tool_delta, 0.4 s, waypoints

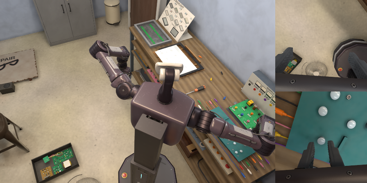R 798 1405 666, 0 100 0, -82 0 57, 26. L -89 1326 1191, 0 100 0, 90 0 -44, 110. Base. Camera 2223, 2 78 62, 100 -2 0

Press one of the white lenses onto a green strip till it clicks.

R499501500500500500500 L500500500500500500500 B500500500
